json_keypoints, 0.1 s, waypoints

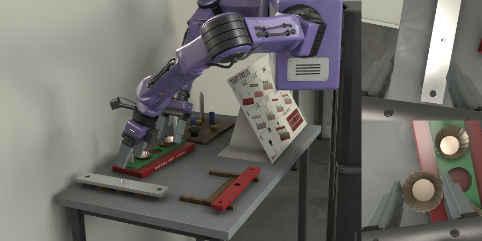R 447 -63 88, 22 38 -90, 86 -52 -1, 54. L 525 221 133, 39 -16 -91, -37 -93 0, 74. Base. Camera 234 1738 723, 9 -95 -30, -100 -8 -4
{"right": {"points": [420.0, -108.4, 196.1, 415.4, -43.7, 88.6, 478.5, -81.8, 88.3]}, "left": {"points": [478.0, 240.6, 241.7, 507.3, 177.7, 133.1, 542.4, 265.0, 132.8]}, "base": [0.0, 0.0, 0.000]}

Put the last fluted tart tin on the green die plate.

{"right": {"points": [451.9, -123.8, 203.8, 460.9, -60.9, 96.4, 512.4, -106.6, 96.0]}, "left": {"points": [477.0, 239.6, 242.4, 506.2, 177.0, 133.6, 541.9, 264.1, 133.8]}, "base": [-0.1, 0.0, 0.000]}
